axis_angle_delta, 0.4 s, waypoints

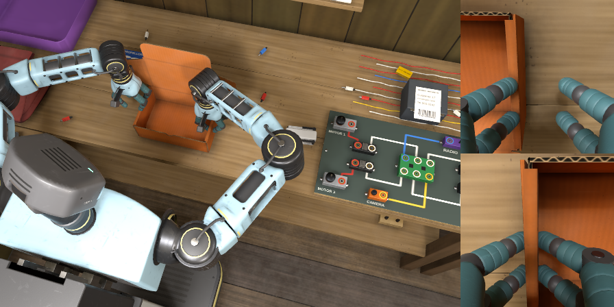R 490 -121 53, 0 0 -100, -1 100 0, 3, tips 18 -13 131, 19 6 130, -19 5 130, -19 -14 131. L 490 128 91, 0 0 -100, 0 100 0, 36, tips 19 27 131, 19 -26 130, -19 -25 130, -19 27 131. Base. Camera -65 -378 1181, 38 14 -91, 26 -96 -4

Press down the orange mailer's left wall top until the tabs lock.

right position: 0.0 0.0 0.0; rotation: 0.28 0.96 -0.09 0.2; gripper: 0.0; thumb: 0.0 2.4 -1.2; index: 0.0 -3.3 -2.6; middle: 0.0 -3.2 -2.5; ring: 0.0 3.7 -2.4
left position: 0.0 0.2 -1.5; rotation: 0.76 0.64 0.04 0.7; gripper: 3.9; thumb: 0.0 0.0 0.0; index: 0.0 -0.2 0.1; middle: 0.0 -0.4 0.2; ring: 0.0 0.0 0.0
base: 0.0 0.0 0.0
